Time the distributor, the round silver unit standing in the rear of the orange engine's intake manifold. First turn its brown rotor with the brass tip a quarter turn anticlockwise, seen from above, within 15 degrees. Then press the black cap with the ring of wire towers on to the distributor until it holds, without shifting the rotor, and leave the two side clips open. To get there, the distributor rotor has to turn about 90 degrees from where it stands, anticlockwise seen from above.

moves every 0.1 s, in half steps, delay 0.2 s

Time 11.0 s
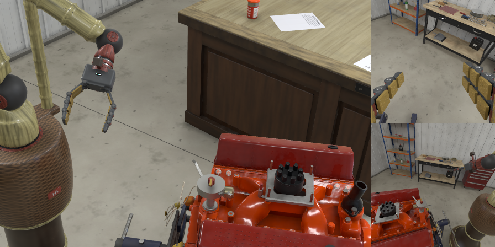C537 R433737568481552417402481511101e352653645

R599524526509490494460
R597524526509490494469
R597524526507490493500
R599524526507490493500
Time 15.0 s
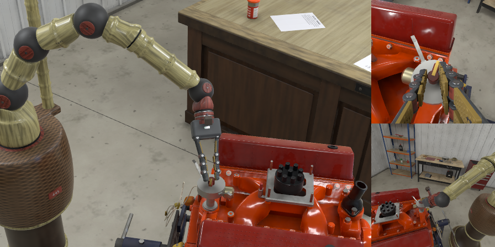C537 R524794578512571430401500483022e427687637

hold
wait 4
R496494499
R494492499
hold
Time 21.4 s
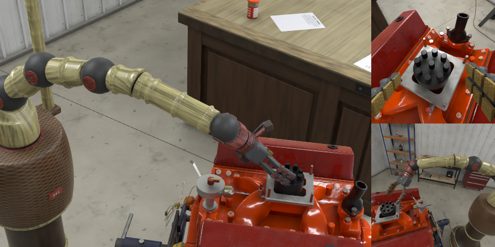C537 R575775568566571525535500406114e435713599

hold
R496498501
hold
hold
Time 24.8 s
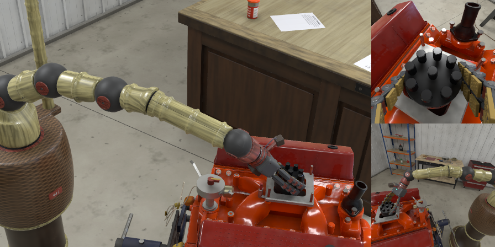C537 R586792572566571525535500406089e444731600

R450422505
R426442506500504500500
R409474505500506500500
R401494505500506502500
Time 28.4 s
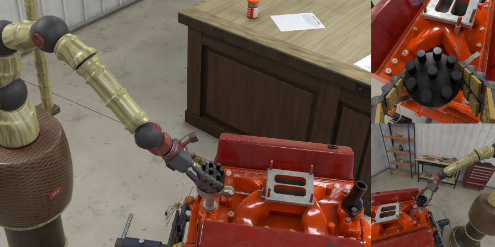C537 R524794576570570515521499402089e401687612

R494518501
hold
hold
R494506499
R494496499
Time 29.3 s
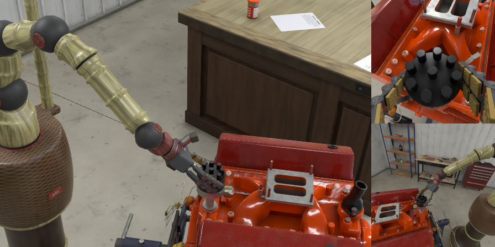C537 R524794576569571515521500402089e401686612

R494488499
hold
hold
R494494501500500500500
hold
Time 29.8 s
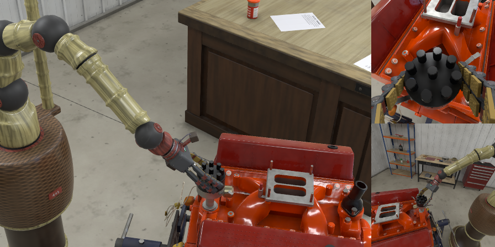C537 R524794576569571515521499402089e401686613

hold
hold
R496496501
hold
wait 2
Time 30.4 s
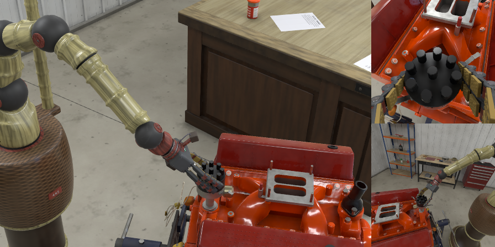C537 R524794576569571514521499402089e401686613

hold
hold
hold
hold
R496496501500500500517
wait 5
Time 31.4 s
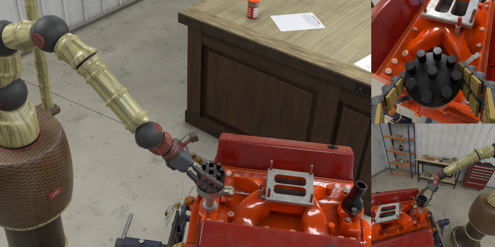C537 R524794576569571514521499402090e401686613

R496498499
hold
R496494499500500500510
R494476499
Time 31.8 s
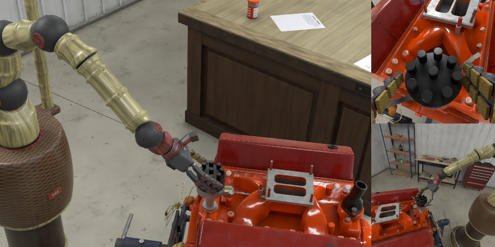C537 R524794576569571514521499402106e401686613

R487452498502500500500
R479426496
R472412493
R464408493
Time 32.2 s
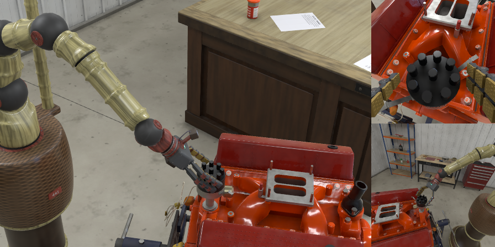C537 R523790576569571515521500402116e399684613

R460414491
R462428491
R470444491
R481470495
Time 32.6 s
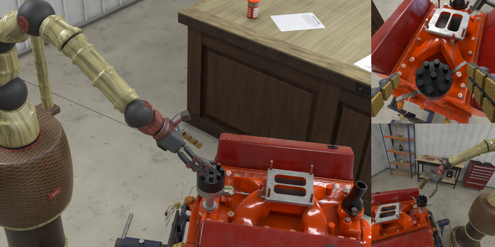C537 R515770575570570515521500402116e388673618

hold
R498498500
R498496500
hold
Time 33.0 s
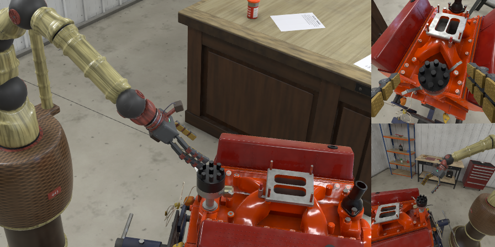C537 R512764574569571515521500402116e386671618

hold
hold
R494496501
R494496501
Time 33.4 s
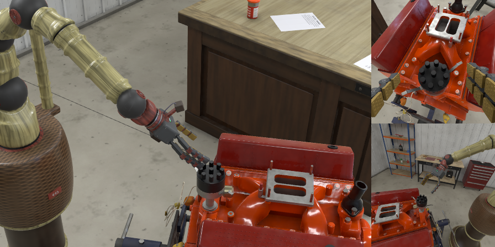C537 R513764574569571515521500402116e386671619

hold
R496496499
hold
hold
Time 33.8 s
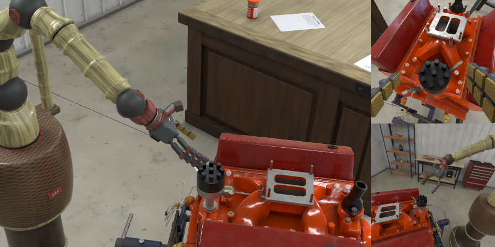C537 R512764574569571515521500402116e386671619

hold
hold
hold
hold
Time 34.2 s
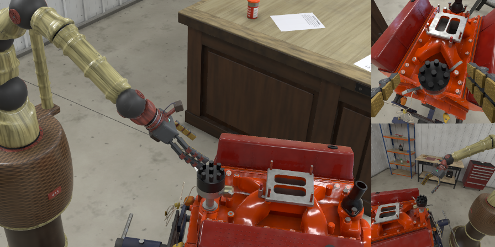C537 R512764574569571515521500402116e386671619

hold
hold
hold
hold
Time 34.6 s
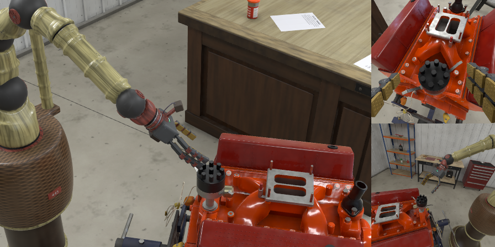C537 R512764574569571515521500402116e386671619

done
